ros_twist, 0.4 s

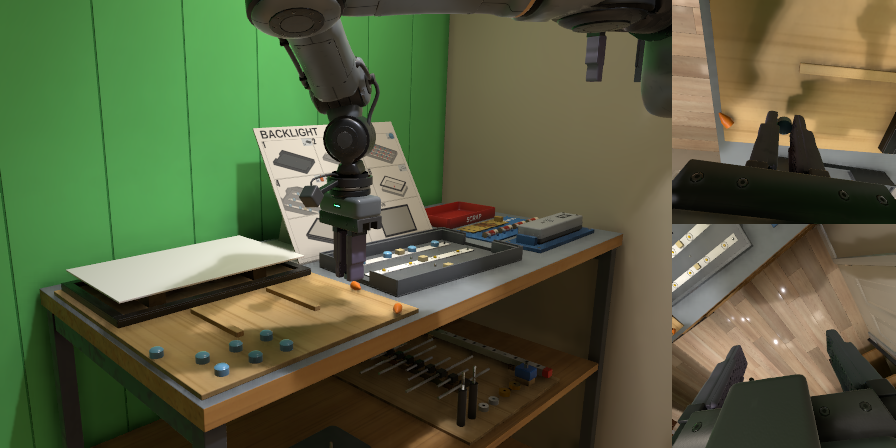R 318 -54 369, 0 0 -100, 0 -100 0, 94. L 314 439 64, 0 0 -100, 94 35 0, 17. Base. Camera -516 736 342, 93 -31 -22, -31 -95 0

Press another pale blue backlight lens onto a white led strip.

right_twist: {linear: {x: 0.000, y: 0.000, z: 0.000}, angular: {x: 0.00, y: 0.00, z: 0.00}}
right_gripper: {position: 0.094}
left_twist: {linear: {x: 0.179, y: -0.148, z: -0.001}, angular: {x: 0.00, y: 0.00, z: 0.00}}
left_gripper: {position: 0.000}
cmd_vel: {linear: {x: 0.000, y: 0.000}, angular: {z: 0.000}}
